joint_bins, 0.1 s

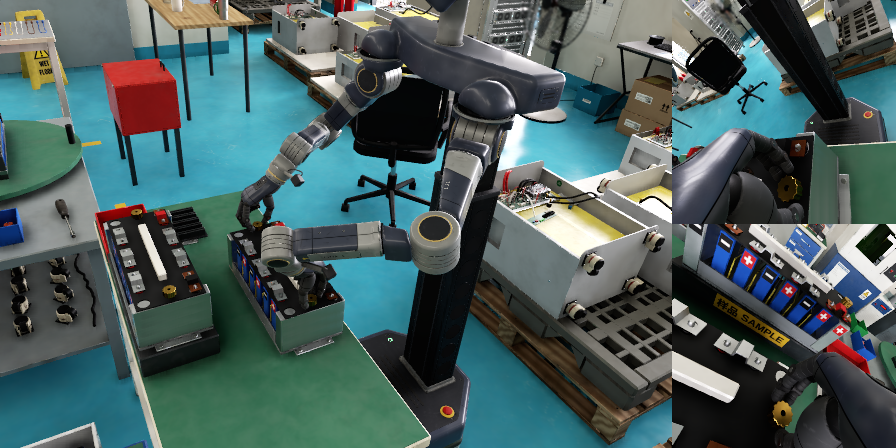R joints 64 40 -99 112 11 -77 53, 455 -166 133, 0 2 -100, 99 -10 0, 25, tips 4 26 123, 26 63 124, 7 70 125, -10 41 56, -22 41 51. L joints 34 70 -92 63 106 -95 -117, 449 167 134, 0 0 -100, 82 57 1, 33, tips 15 -23 124, 24 -71 125, 6 -71 125, -10 -40 66, -21 -39 60. Torso joints 677. Base. Camera 869 1011 962, -41 -73 -55, -89 46 6

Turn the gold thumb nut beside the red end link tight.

128 128 128 128 128 128 128 93 130 129 129 127 128 128 128 128 128 128 128 131 128 127 128 128 128 128 128 128 128 128 86 128 128 128 128 128 128 128 128 128 128 128 128 128 128 128 128 128 128 128
